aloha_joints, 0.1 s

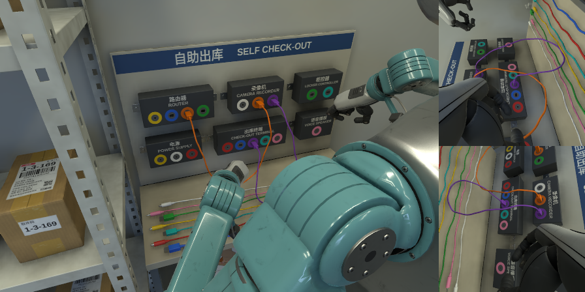R joints 78 44 -64 141 43 -106 30, 437 -181 260, 27 -46 -85, 80 60 -7, 13, tips 17 26 106, 17 65 108, 6 43 74. L joints 3 42 -17 138 18 -45 -32, 462 194 160, 77 16 -62, -36 91 -21, 15, tips 17 -25 107, 17 -66 107, 6 -43 74. Torso joints 285. Base. Camera -62 400 625, 78 -30 -54, -38 -93 -2
[0.046, 0.731, -0.304, 2.408, 0.317, -0.793, -0.561, 0.16, 0.017, -0.025, 0.107, 0.017, -0.066, 0.107, 0.006, -0.043, 0.074, 1.354, 0.761, -1.121, 2.457, 0.746, -1.849, 0.531, 0.14, 0.017, 0.026, 0.106, 0.017, 0.065, 0.108, 0.006, 0.043, 0.074, 0.285, 0.000, 0.000, 0.000]

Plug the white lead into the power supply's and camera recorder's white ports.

[-0.026, 0.674, -0.210, 2.405, 0.228, -0.834, -0.492, 0.06, 0.018, -0.030, 0.105, 0.018, -0.061, 0.106, 0.006, -0.043, 0.073, 1.325, 0.815, -1.163, 2.444, 0.730, -1.858, 0.652, 0.09, 0.018, 0.031, 0.105, 0.018, 0.061, 0.106, 0.006, 0.043, 0.073, 0.286, 0.000, 0.000, 0.000]
